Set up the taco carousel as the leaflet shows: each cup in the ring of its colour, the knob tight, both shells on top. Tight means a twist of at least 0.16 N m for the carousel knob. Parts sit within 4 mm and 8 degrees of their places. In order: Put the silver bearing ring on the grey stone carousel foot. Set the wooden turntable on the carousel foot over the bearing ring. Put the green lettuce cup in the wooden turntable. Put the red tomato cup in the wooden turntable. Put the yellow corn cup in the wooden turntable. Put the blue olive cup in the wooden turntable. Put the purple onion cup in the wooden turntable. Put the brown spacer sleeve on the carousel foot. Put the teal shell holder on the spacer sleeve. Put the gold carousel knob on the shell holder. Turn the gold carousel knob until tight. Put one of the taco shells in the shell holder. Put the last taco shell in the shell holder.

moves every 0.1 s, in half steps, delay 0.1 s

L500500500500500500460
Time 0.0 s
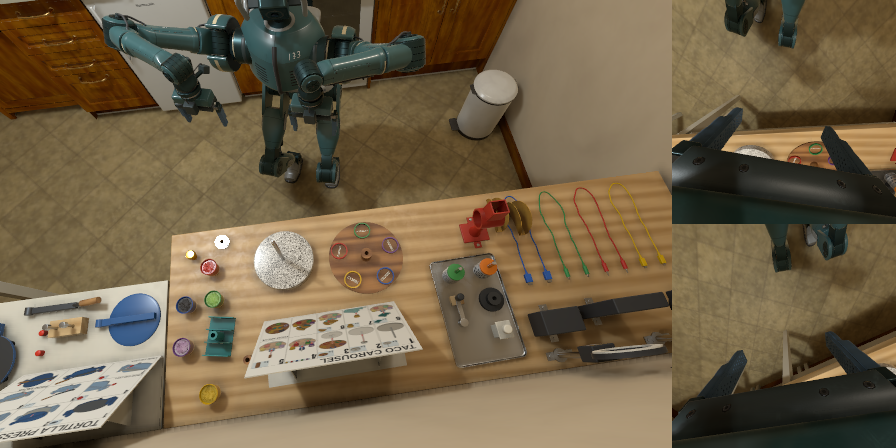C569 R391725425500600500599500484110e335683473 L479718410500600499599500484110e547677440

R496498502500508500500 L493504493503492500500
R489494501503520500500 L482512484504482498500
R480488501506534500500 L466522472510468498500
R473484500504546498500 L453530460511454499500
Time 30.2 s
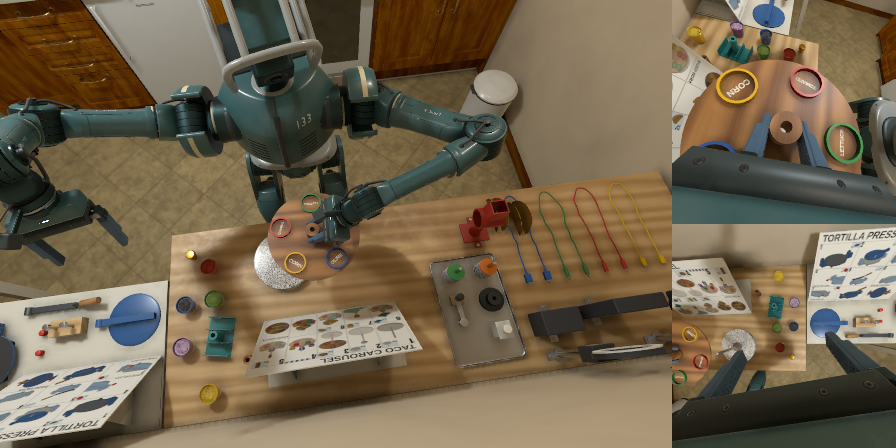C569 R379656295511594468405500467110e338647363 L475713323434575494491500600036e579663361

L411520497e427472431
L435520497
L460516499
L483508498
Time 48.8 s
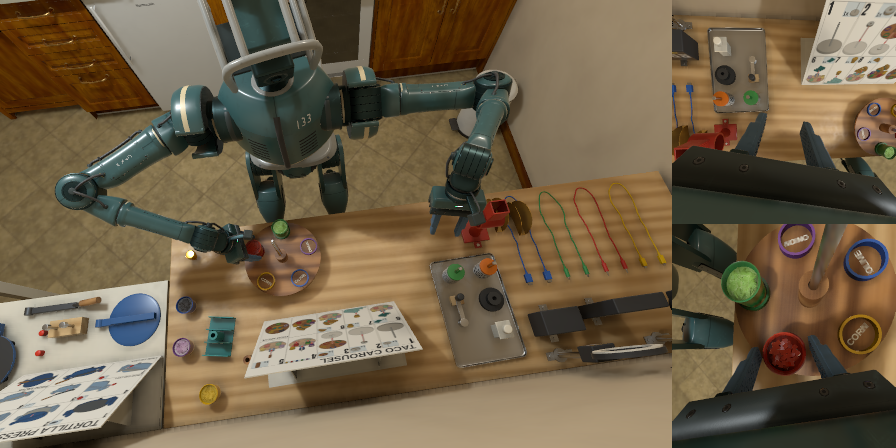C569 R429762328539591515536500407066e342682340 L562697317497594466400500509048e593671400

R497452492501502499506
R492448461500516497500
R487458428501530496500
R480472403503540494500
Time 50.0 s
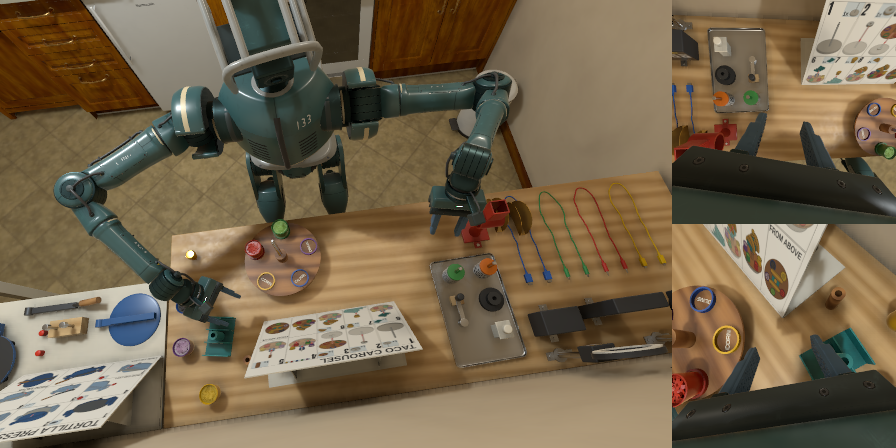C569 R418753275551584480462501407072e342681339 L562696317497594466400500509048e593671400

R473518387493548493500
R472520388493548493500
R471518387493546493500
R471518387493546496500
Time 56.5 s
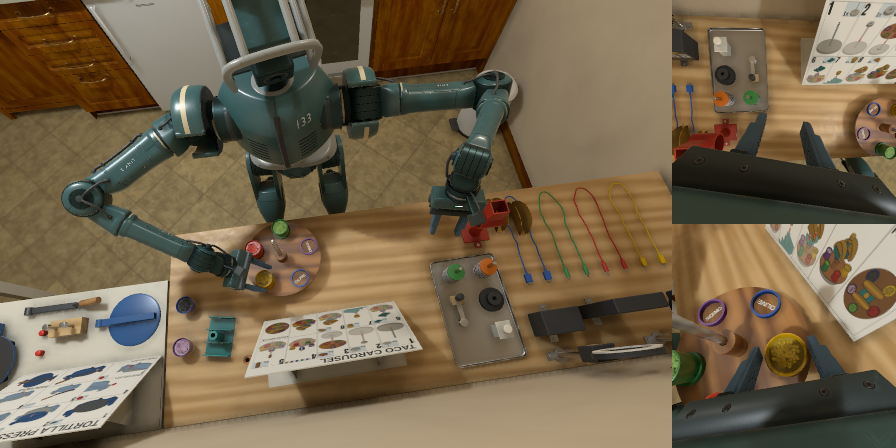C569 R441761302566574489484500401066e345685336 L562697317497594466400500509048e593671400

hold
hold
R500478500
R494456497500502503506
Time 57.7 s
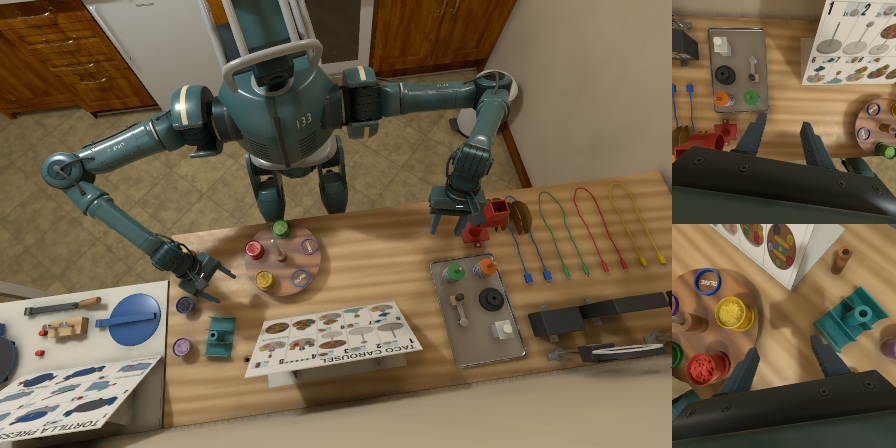C569 R409753293540589478450501414072e335677350 L562697317497594466400500509048e593671400

R394526471515536522500
R398528472517534520500
R404526475516532518500
R413528480515530516500
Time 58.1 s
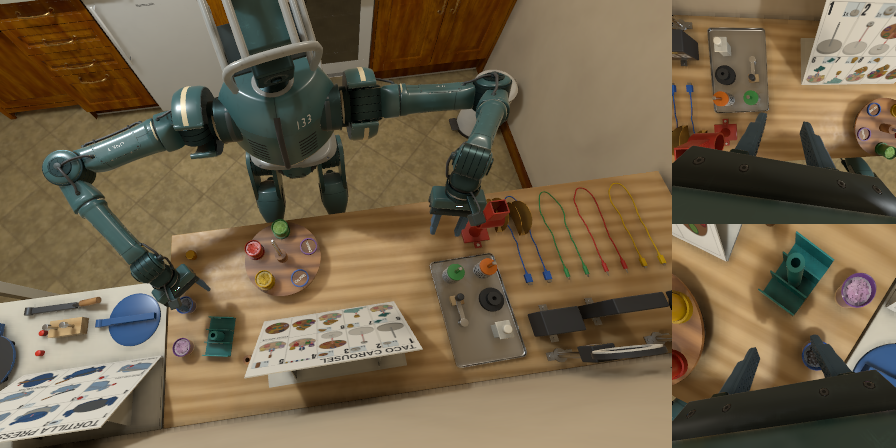C569 R387758287520596481429501430072e333679353 L562696317497594466400500509048e593671400

R433522485510522512500
R457514491509514508500
R480504495
hold
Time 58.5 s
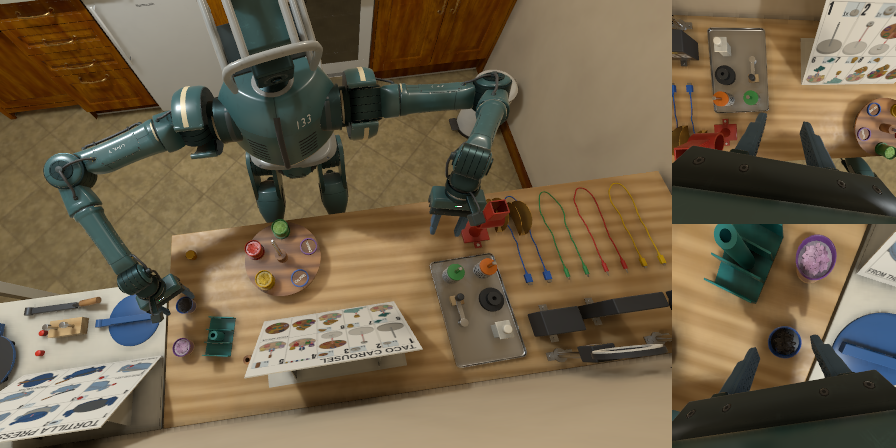C569 R374762284510599487419500441072e334680352 L562697317497594466400500509048e593671400

R500500500
hold
R501502499
R504514501
R506526503
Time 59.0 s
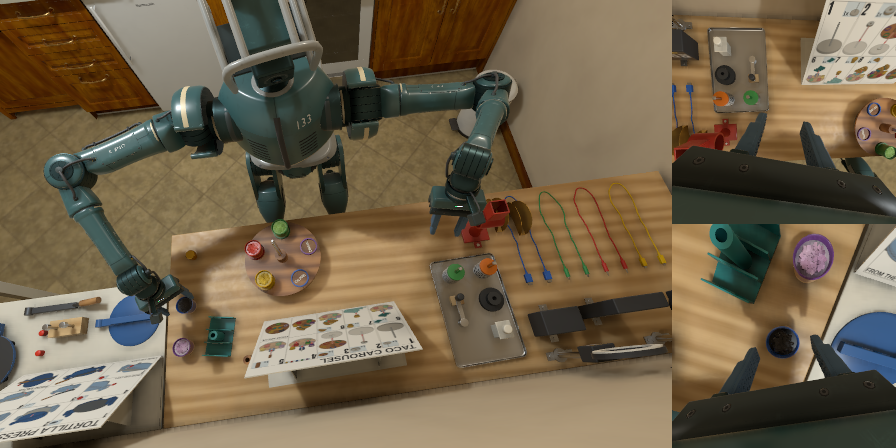C569 R374763284510599486419500441072e334680351 L562697317497594466400500509048e593671400

R504534501e508502485
R503536500
R501534501
R501528501500502500478
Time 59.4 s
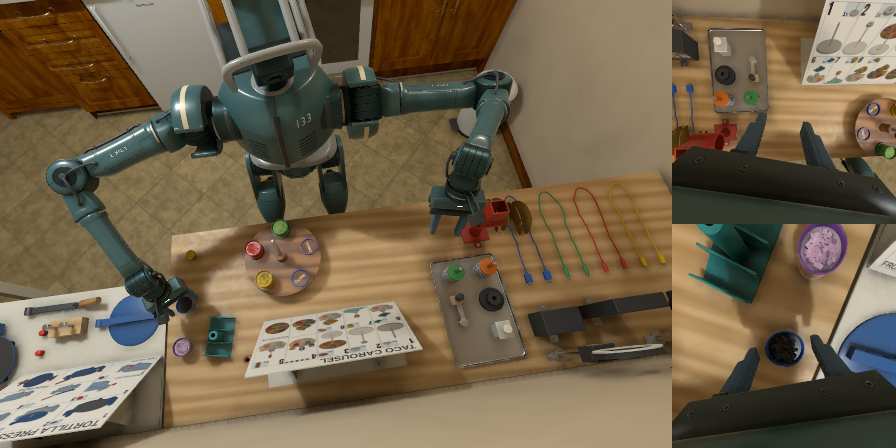C569 R375770284510599487419500441072e336680348 L562697317497594466400500509048e593671400

R500516500
hold
R500502500
hold
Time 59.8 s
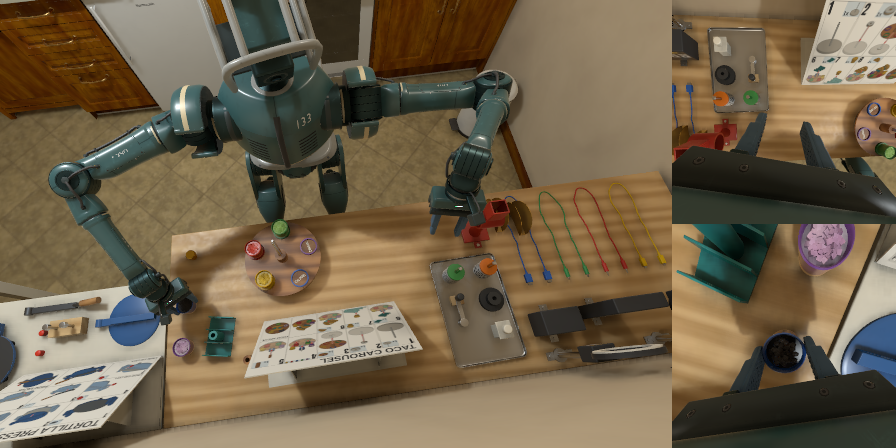C569 R375773284510599487419500442053e337682347 L562697317497594466400500509048e593671400

hold
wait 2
R500478500
R506454503
R530438506499502499500
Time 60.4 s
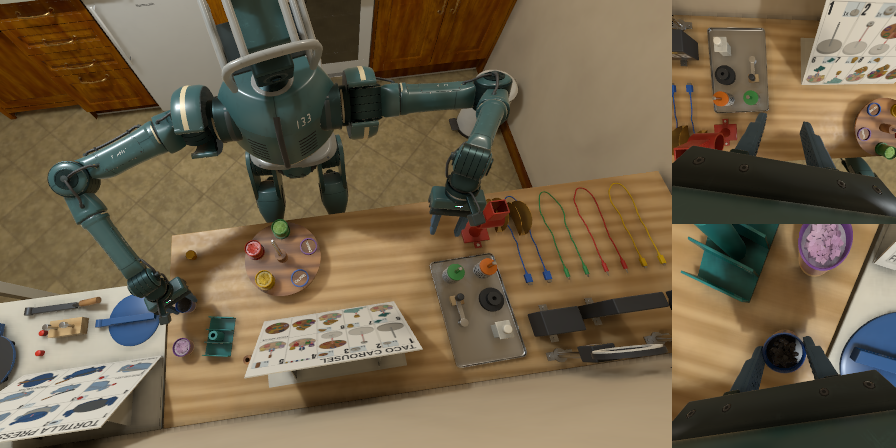C569 R375770284510599487419500441053e336681348 L562697317497594466400500509048e593671400

R556436516500504500500
R577438519500506500500
R586444521500508500500
R589448524500508500500
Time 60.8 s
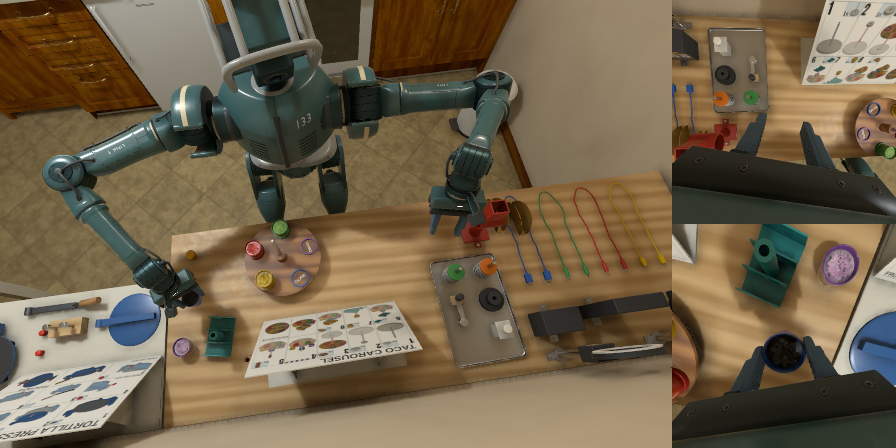C569 R388757288509599486417500444053e336678349 L562697317497594466400500509048e593671400

R590448525500508500500
R590448525500508500500
R590448525501508499500e535466459
R590448525501508499500
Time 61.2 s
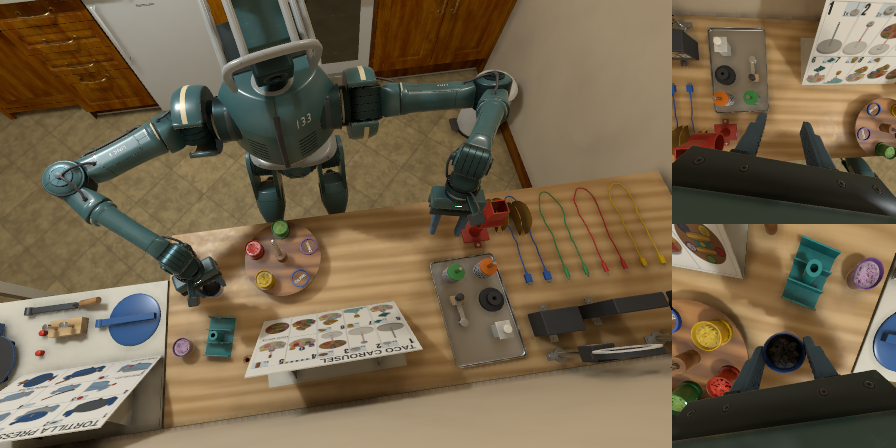C569 R407746293508599485414500449053e341674342 L562697317497594466400501509048e593671400

R590450525500508500500
R592454527500506500500
R595460527501508499500
R599476528501508499500e578474447
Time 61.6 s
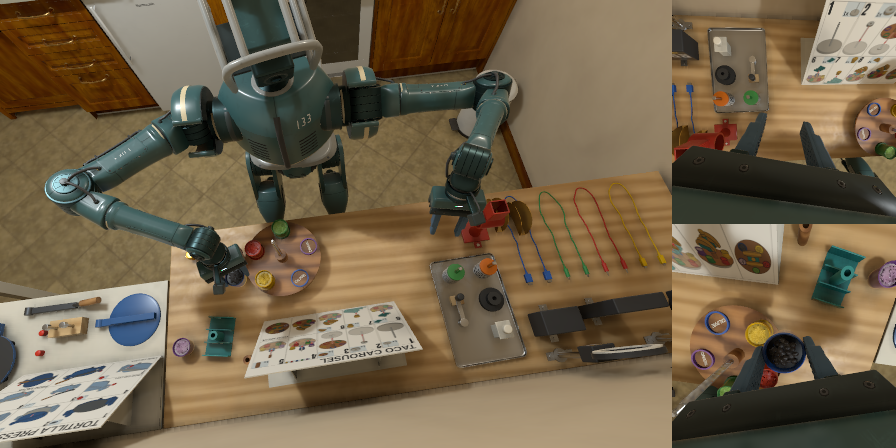C569 R427735299507599485411499454053e351667332 L562697317497594466400501509048e593671400

R600494529500508500500e587478446
R596518528499508499500e591492450
R593536528500508497500e593506455
R583550524501506499500
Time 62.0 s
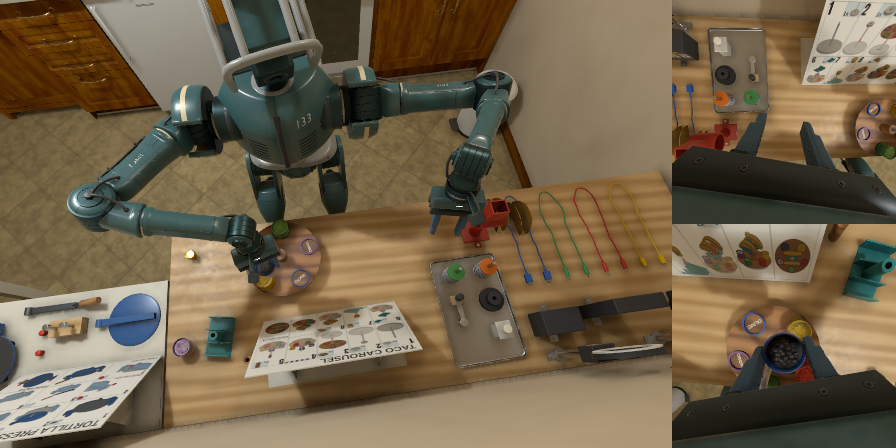C569 R448736305506599484408499460053e370663321 L562697317497594466400501509048e593671400

R570554521500506500500
R550546516
R532530510499502499500
R514514505
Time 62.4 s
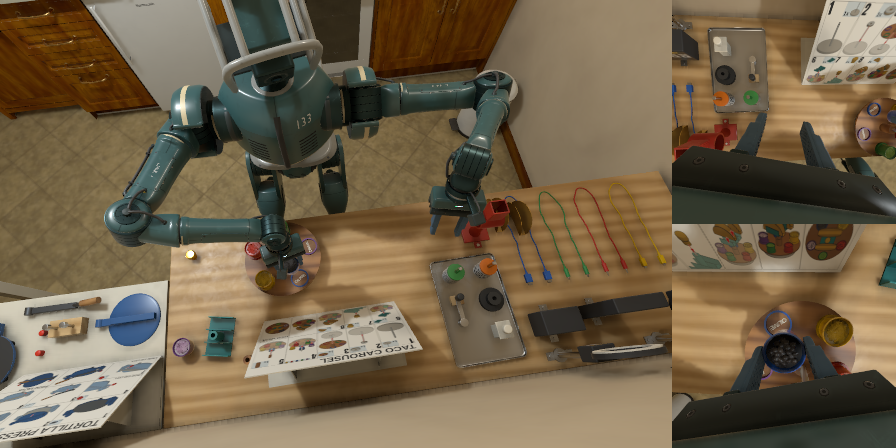C569 R461746309506599484407499464053e387667314 L562697317497594466400500509048e593671400

hold
hold
R505514488
R512530478
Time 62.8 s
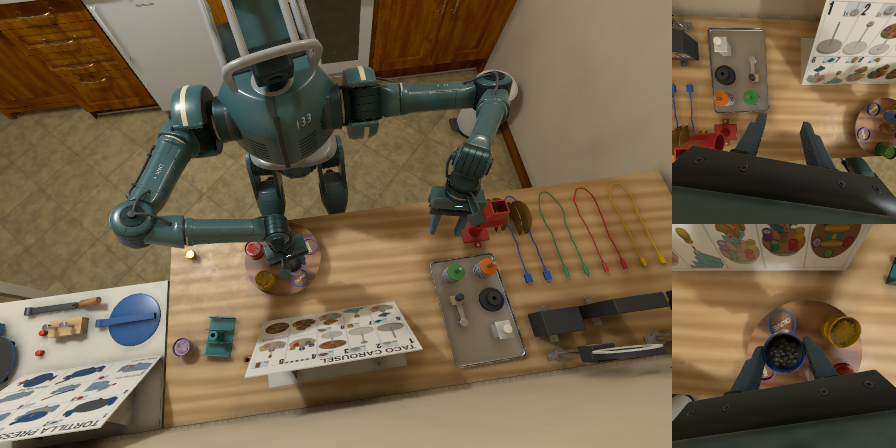C569 R462748309506598484407500464053e389669313 L562697317497594466400500509048e593671400

R514540475
R510538480
R506534487
R503532494
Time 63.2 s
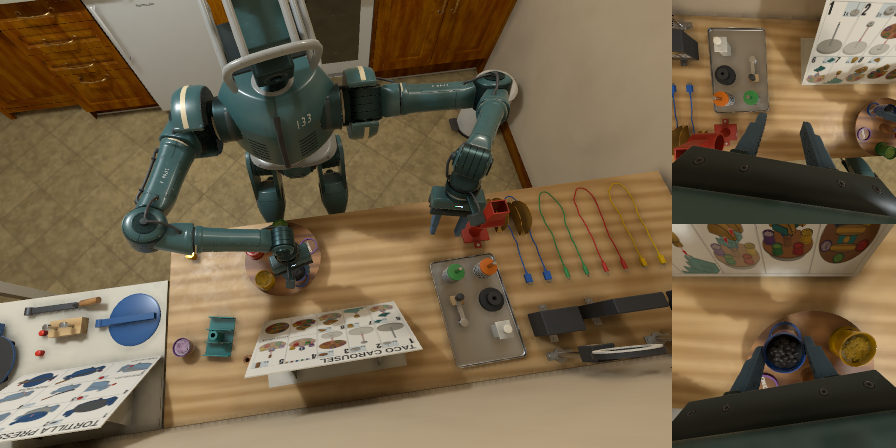C569 R465756304506599484407500464053e392674312 L562697317497594466400500509048e593671400

R501528499
R500524500500500500513
R500514500
R500506500
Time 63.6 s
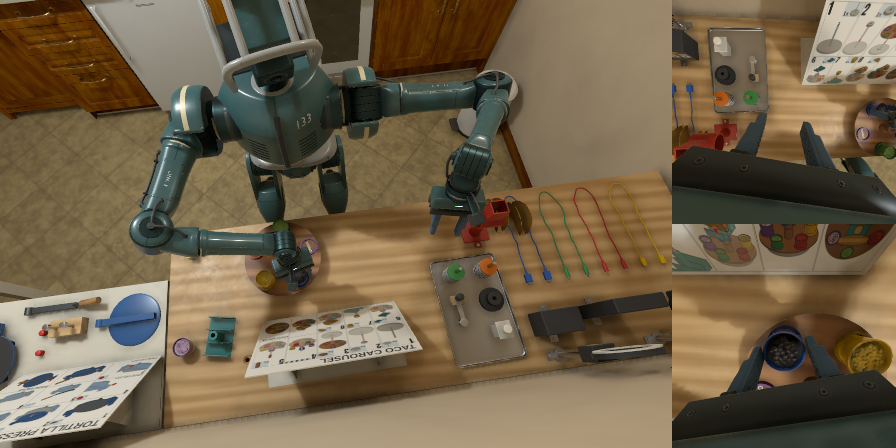C569 R465762304506599484407500464063e393678311 L562697317497594466400500509048e593671400

hold
hold
R500476500e499480501
R494454497500500500506
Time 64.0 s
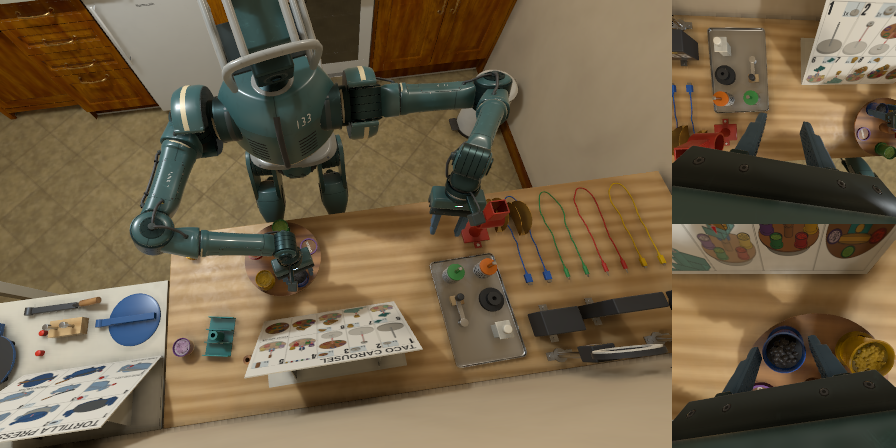C569 R465762304506599484407500464066e393678311 L562697317497594466400500509048e593671400

R469448483
R442456466
R421472453
R413486448
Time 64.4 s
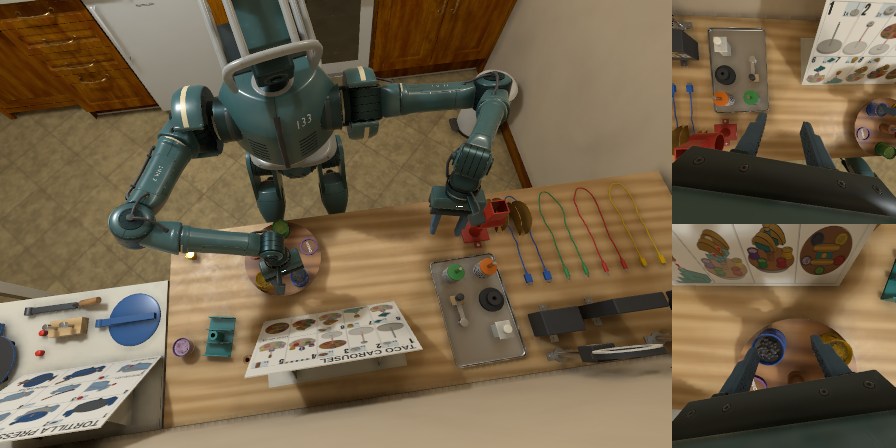C569 R457751299506598484407500464072e386672313 L562697317497594466400500509048e593671400

R407494445
R404496445e428496532
R404500445e435494533
R407500445e441502533
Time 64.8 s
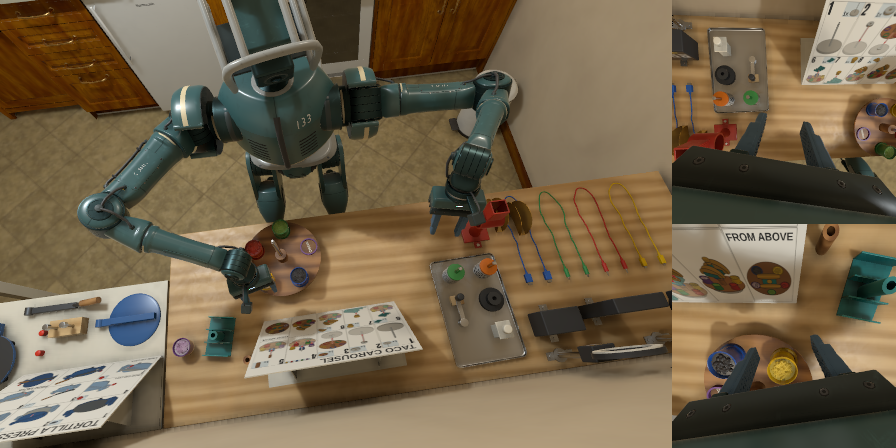C569 R437750287506599484407500464072e369671319 L562697317497594466400500509048e593671400

R407500445
R405500446
R405502446
R407504445
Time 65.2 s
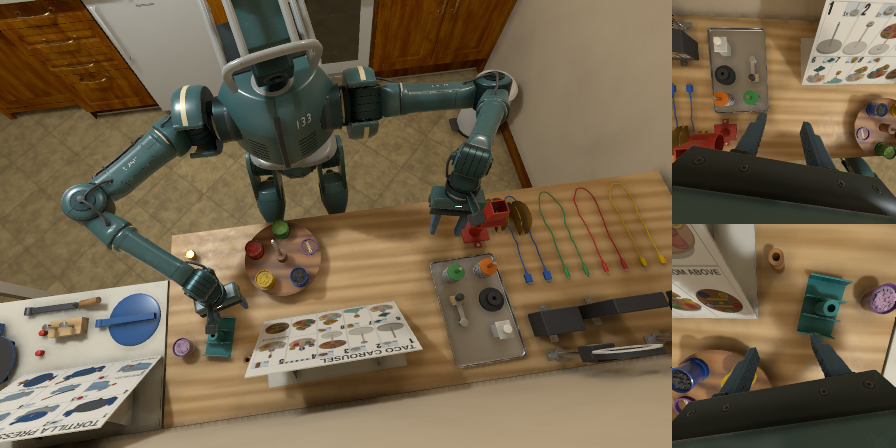C569 R417750276507599484407501464072e357672326 L562697317497594466400500509048e593671400

R408510446
R407516448
R408524449500500503500e492514506
R410530448e499514501
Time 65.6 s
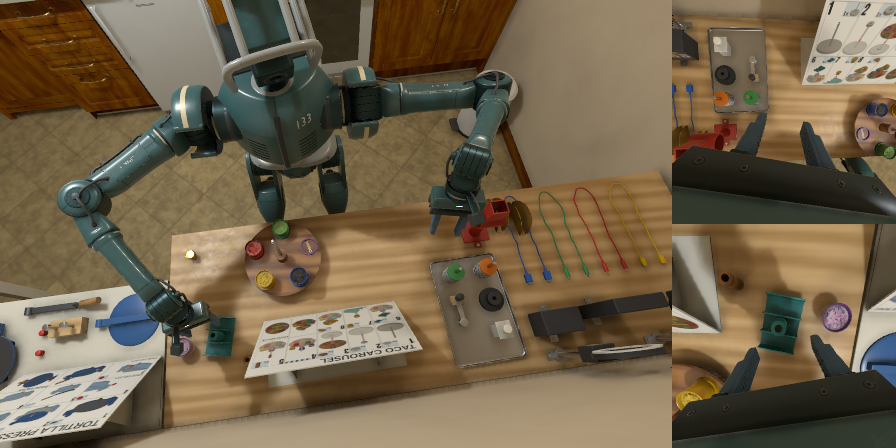C569 R397752264507599484407501464072e351676330 L562697317497594466400500509048e593671400

R417538452
R426540457
R445534469
R465522479
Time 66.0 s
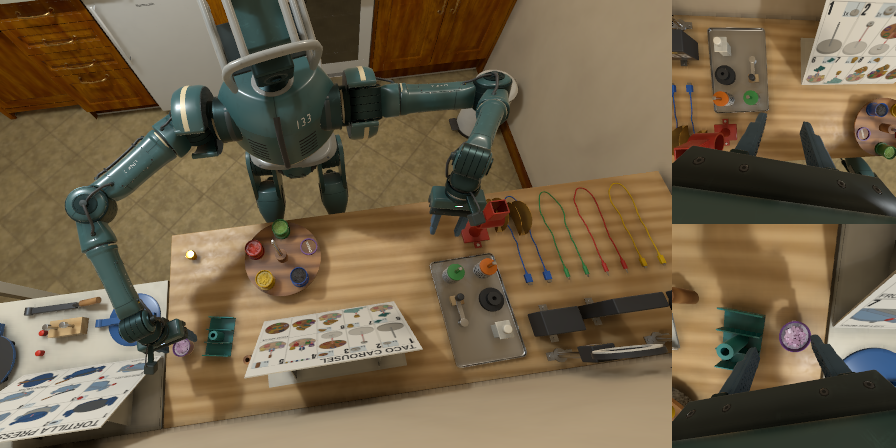C569 R380760254506599485407500464072e352681329 L562697317497594466400500509048e593671400

R485510489
hold
hold
R503522503
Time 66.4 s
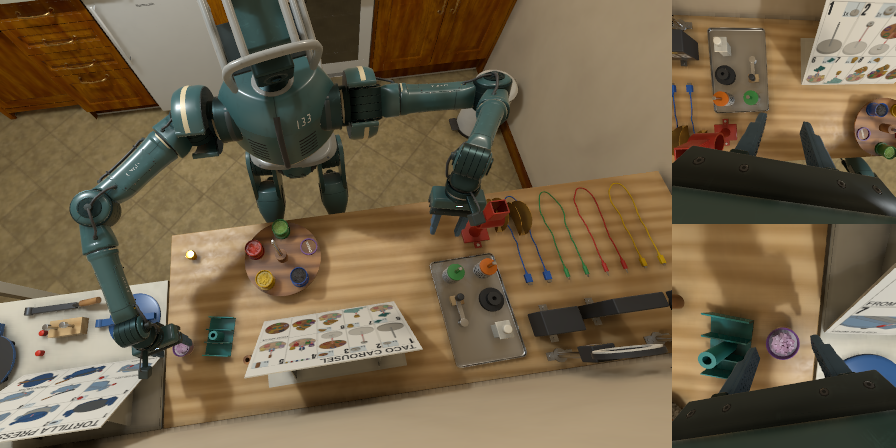C569 R377762252506599484407500464072e353683328 L562697317497594466400500509048e593671400

R506542505
R504550504
R501542501
R501526501
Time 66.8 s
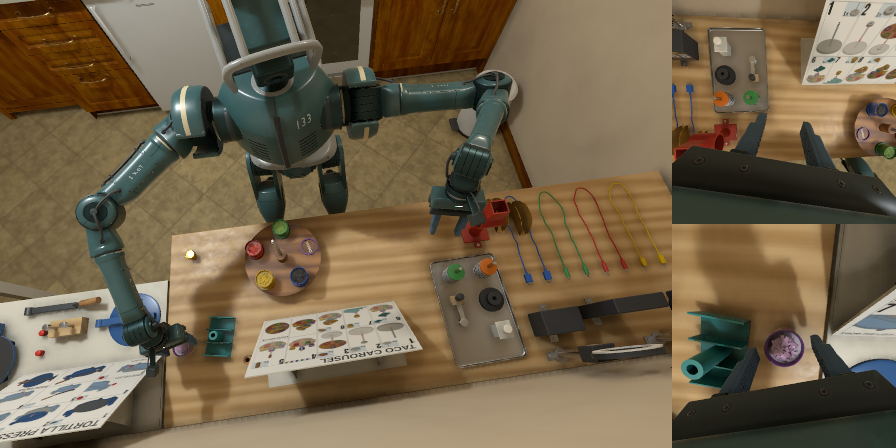C569 R378771253506599484407500464072e354686328 L562697317497594466400500509048e593671400

hold
R500500500
R499500499500500500478
hold
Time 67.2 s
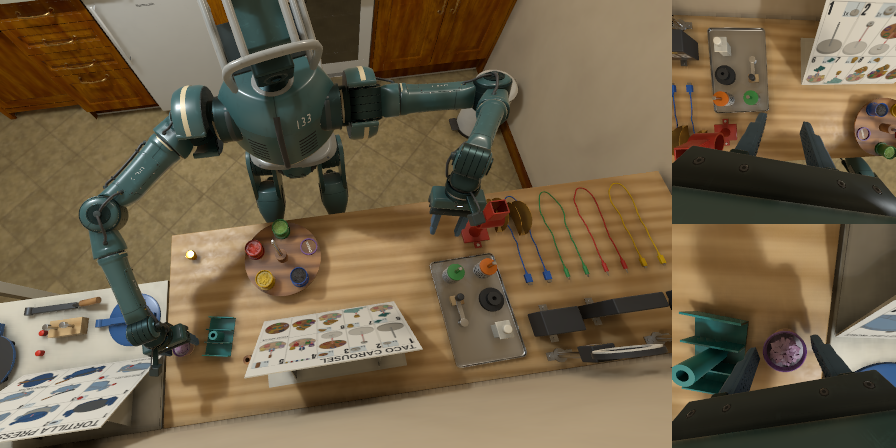C569 R378773253506599484407500464072e355688327 L562697317497594466400500509048e593671400

R500502500
hold
hold
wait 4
R501478501
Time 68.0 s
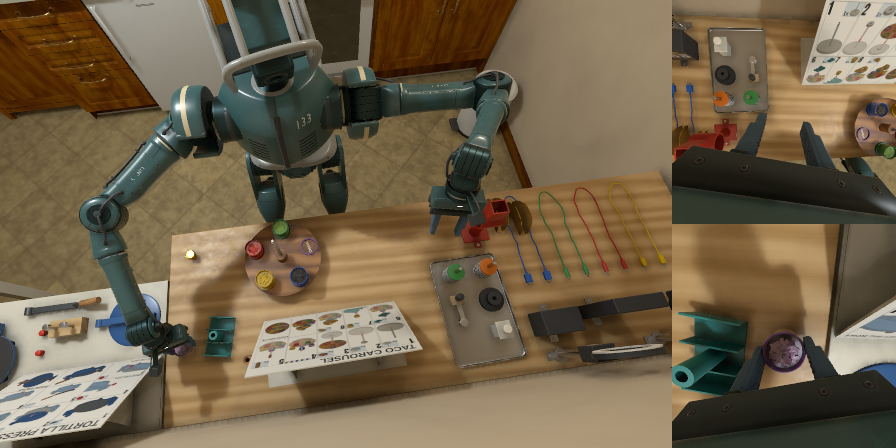C569 R378773253506599484407500464053e355688327 L562697317497594466400500509048e593671400

R506452500
R521426500
R540414504
R553410505500498500500e503452497
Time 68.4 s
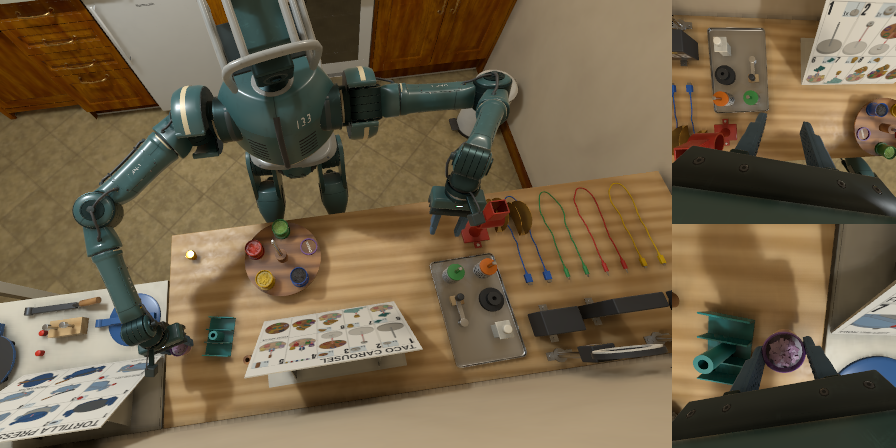C569 R380764253506599484407500464053e354684328 L562697317497594466400500509048e593671400

R561412504500496500500
R567414507500496500500
R568414508
R570420515500496500500
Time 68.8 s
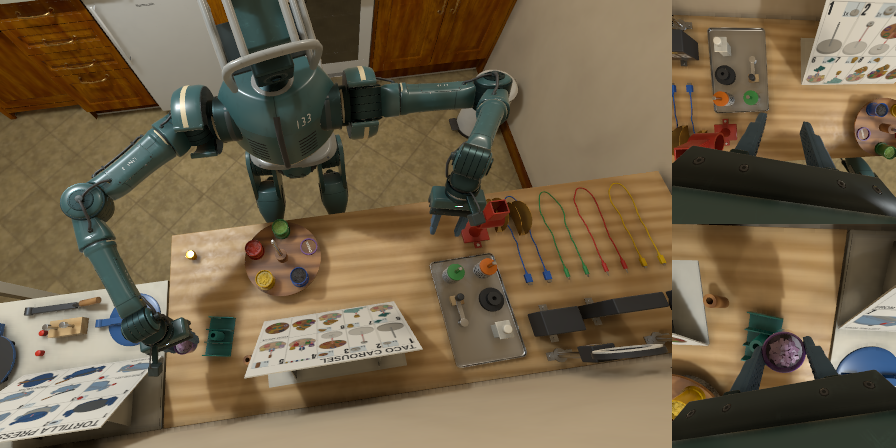C569 R392745255506599484408500462053e354674328 L562697317497594466400500509048e593671400

R576428523501494499500
R581438536501494499500
R583450546500494500500e518466495
R585466555500494500500e517470496
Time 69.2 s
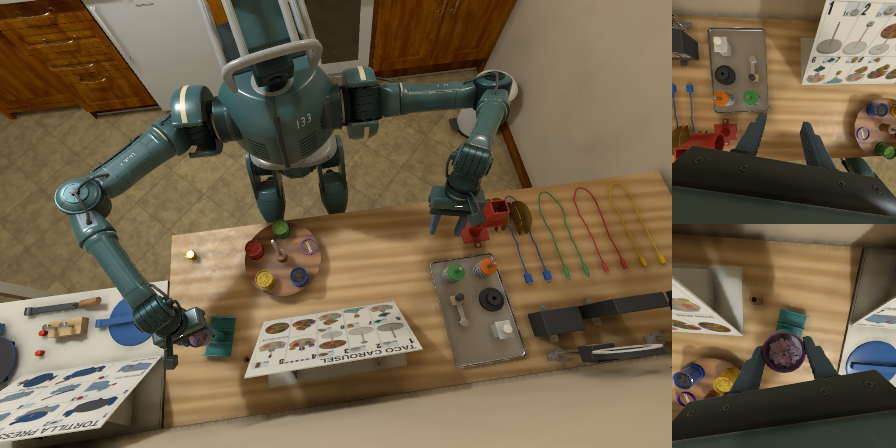C569 R408729260507599485409500459053e358667326 L562697317497594466400500509048e593671400

R585478564501494499500e518476495
R583490570501494499500
R583496573501494499500
R581498574500492500500
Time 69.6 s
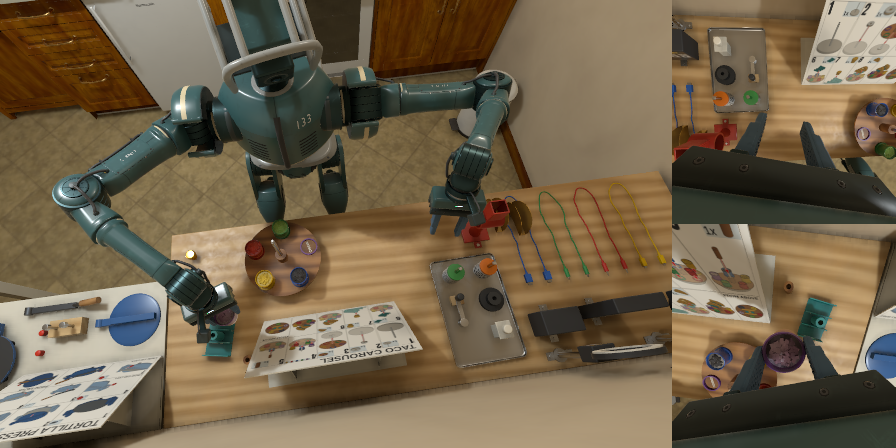C569 R426724273507599485411500455053e362661325 L562697317497594466400500509048e593671400

R581498574500492500500
R580500573501492499500
R580500573501494499500e549480482
R581500574501494499500e557478482
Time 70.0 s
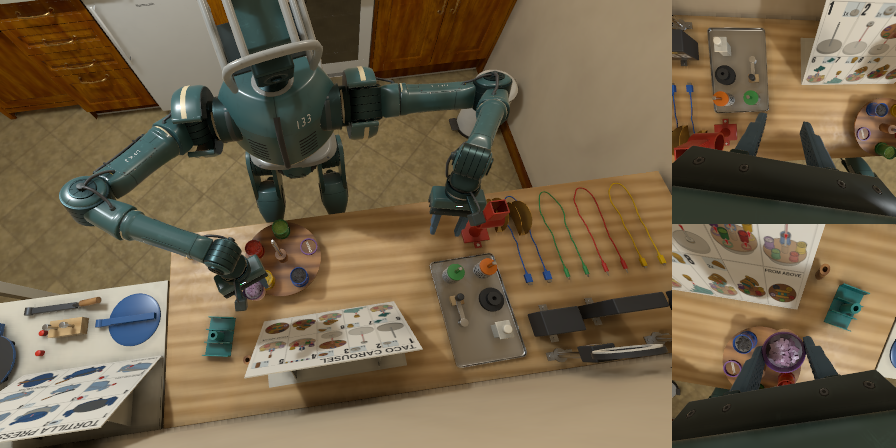C569 R443724289508599485413500450053e369659322 L562697317497594466400500509048e593671400

R581500574500492500500e563482481
R581500574500492500500e567484483
R579502574501494499500e573486485
R569512579501494499500
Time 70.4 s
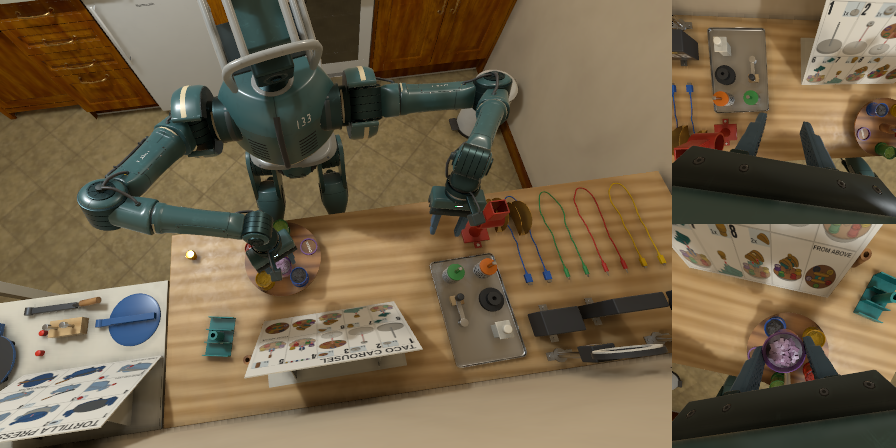C569 R461724305509599485416499446053e383654318 L562697317497594466400500509048e593671400

R558528582501494499500
R535548583500494500500
R511564580500496500500
R488574570501496499500
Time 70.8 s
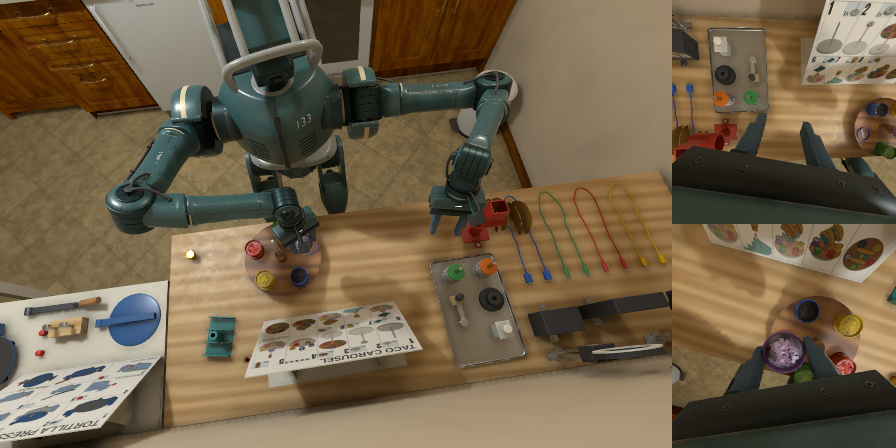C569 R473730322509599486418499442053e397654316 L562697317497594466400500509048e593671400

R476572554
R473556535e505520494
R480536522
R491516510
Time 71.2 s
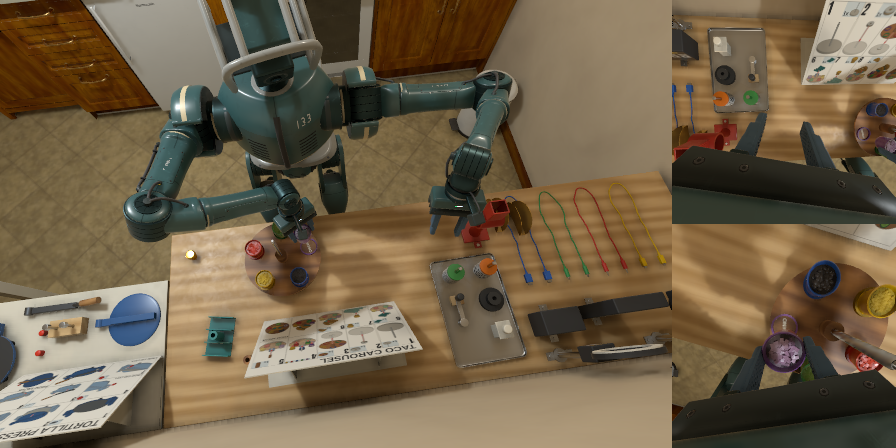C569 R469745334510599486419500441053e401660314 L562697317497594466400500509048e593671400

hold
R499500501
hold
R501502499
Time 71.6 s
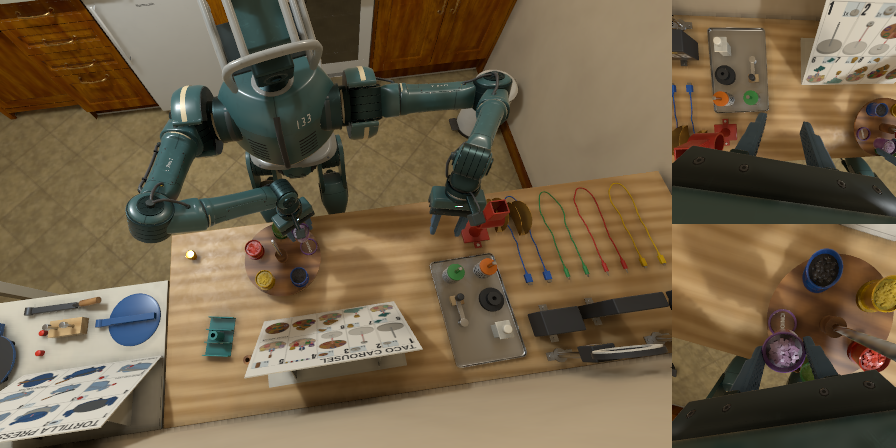C569 R467747335510599486419500441053e401661314 L562697317497594466400500509048e593671400

R508516491
R515532481
R517542478
R516542482
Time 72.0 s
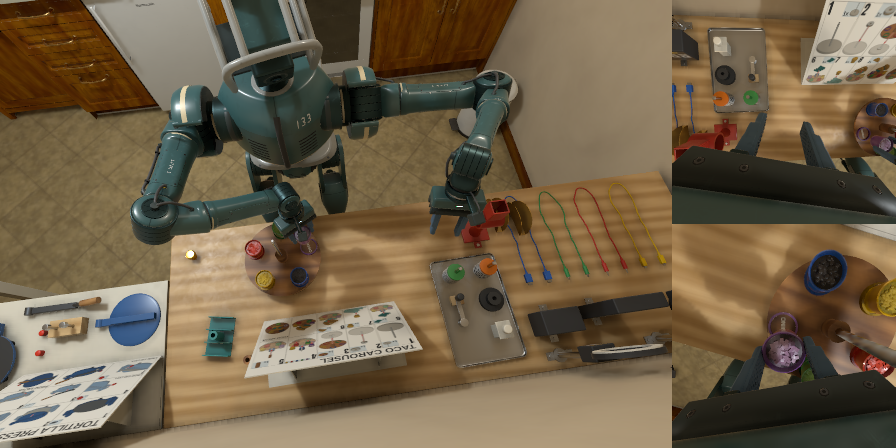C569 R469751333510599486419500441053e403663313 L562697317497594466400500509048e593671400

R509538490
R504534496
R501528499
R500524500500500500513
